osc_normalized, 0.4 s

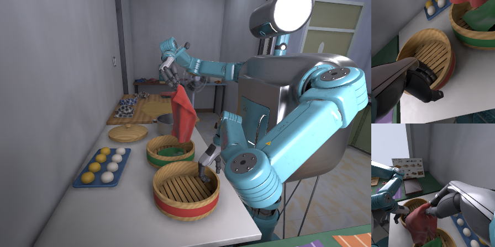R 409 -126 1154, -41 40 -82, 70 71 0, 0, tips 15 39 125, 22 49 125, 7 48 125. L 289 43 841, -29 -9 -95, -92 -26 31, 37, tips 15 -21 125, 21 -73 126, 4 -73 125. Base. Camera 510 601 1274, -18 -92 -36, -98 18 3

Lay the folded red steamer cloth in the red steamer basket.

[0.000, 0.000, 0.000, 0.001, 0.000, 0.015, 0.99, 0.000, 0.000, 0.000, 0.000, 0.000, 0.000, 0.000, 0.000, 0.000, 0.000, 0.000, 0.037, 0.000, 0.000, 0.000, 0.18, 0.000, 0.000, 0.000, 0.000, 0.000, 0.000, 0.000, 0.000, 0.000, 0.000, 0.000, 0.000]
